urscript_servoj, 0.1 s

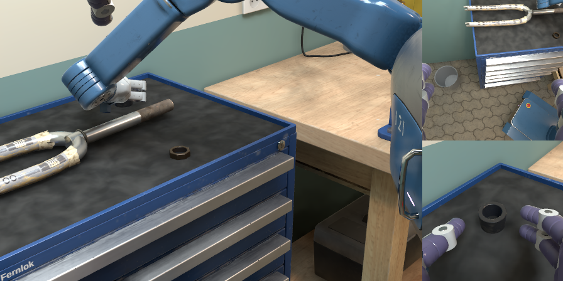R joints 120 12 71 -80 -72 -141, 622 -533 1001, -6 -91 -42, -100 6 1, 60, tips 0 -39 145, 12 38 147, -12 38 146. L joints 172 15 79 24 -72 26, 571 195 1335, 35 -58 -74, -83 -56 4, 126, tips 0 75 145, 12 -74 147, -12 -74 147. Torso joints 709. Camera 400 717 1474, 2 -91 -42, -100 -2 -2
servoj([2.0871, 0.2143, 1.2425, -1.4040, -1.2586, -2.4583]) # right
rq_move(133) # right
set_thumb([0.000, -0.039, 0.145]) # right
set_index([0.012, 0.038, 0.147]) # right
set_middle([-0.012, 0.038, 0.146]) # right
servoj([2.9989, 0.2566, 1.3842, 0.4180, -1.2547, 0.4571]) # left
rq_move(0) # left
set_thumb([0.000, 0.075, 0.145]) # left
set_index([0.012, -0.074, 0.147]) # left
set_middle([-0.012, -0.074, 0.147]) # left
set_torso([0.709])

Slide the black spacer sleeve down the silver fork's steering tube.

servoj([2.0742, 0.2423, 1.2333, -1.4293, -1.2385, -2.4493]) # right
servoj([2.9989, 0.2577, 1.3842, 0.4173, -1.2547, 0.4570]) # left
